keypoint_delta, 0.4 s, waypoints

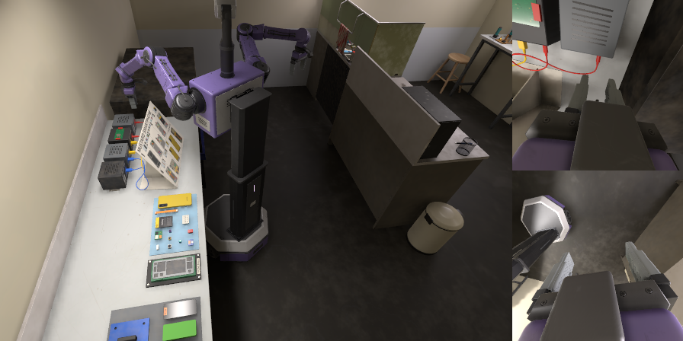R 305 829 1728, 0 100 0, 69 0 72, 94. L -674 981 1485, 0 100 0, -18 1 98, 33. Base. Camera 1154, 4 71 70, 100 -6 0

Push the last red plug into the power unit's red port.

done
